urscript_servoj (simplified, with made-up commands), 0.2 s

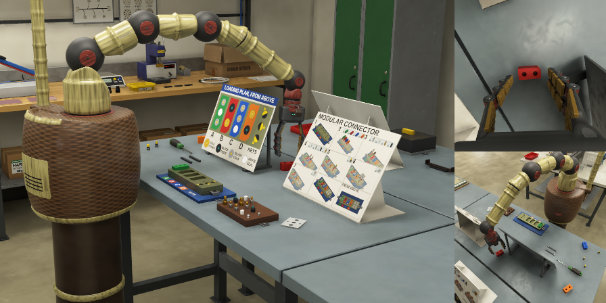R joints 26 65 14 46 -2 58 -82, 726 -342 76, -8 0 -100, -85 53 7, 76. Torso joints 416. Base. Camera -1179 -1857 725, 69 67 -26, 70 -72 0
servoj([0.4457, 1.1396, 0.2528, 0.8111, -0.0387, 1.0064, -1.4378])
rq_move(108)
set_torso([0.416])
set_base([0.000, 0.000, 0.0000])

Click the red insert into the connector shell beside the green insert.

servoj([0.4456, 1.1448, 0.2524, 0.8078, -0.0386, 1.0057, -1.4379])
